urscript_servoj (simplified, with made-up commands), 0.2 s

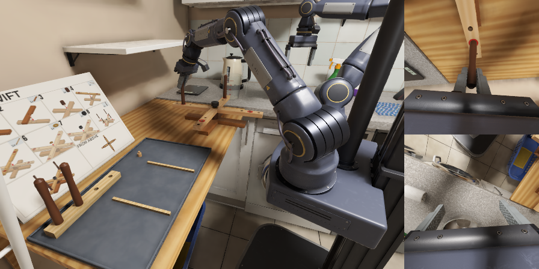R joints -17 -24 -22 106 -29 94 40, 240 -378 256, 0 0 -100, 72 70 0, 110. L joints -32 56 -10 51 -22 59 30, 671 -25 165, 44 -2 -90, 3 100 -1, 16. Torso joints 530. Base. Camera 30 700 401, 52 -72 -46, -81 -58 -1
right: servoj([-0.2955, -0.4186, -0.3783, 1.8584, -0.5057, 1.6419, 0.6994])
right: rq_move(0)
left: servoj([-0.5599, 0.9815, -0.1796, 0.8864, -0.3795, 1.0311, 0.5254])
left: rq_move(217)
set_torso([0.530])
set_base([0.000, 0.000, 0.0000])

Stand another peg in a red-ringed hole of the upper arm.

left: servoj([-0.5666, 0.9730, -0.1813, 0.8983, -0.3812, 1.0275, 0.5309])
left: rq_move(183)
set_base([0.000, 0.000, -0.0004])
